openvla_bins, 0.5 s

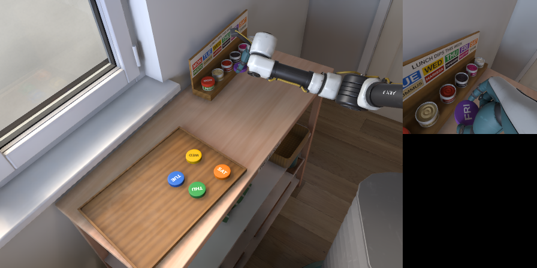R 150 -262 1254, -36 50 79, 35 -71 61, 30, tips 15 15 124, 15 76 126, 6 45 63, -10 43 56, -22 42 51. Base. Camera 848, -8 -67 -74

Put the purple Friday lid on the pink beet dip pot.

137 118 136 128 132 133 40 128 128 128 128 128 128 128 128 128 128 128 128 128 128 128 128 128 128
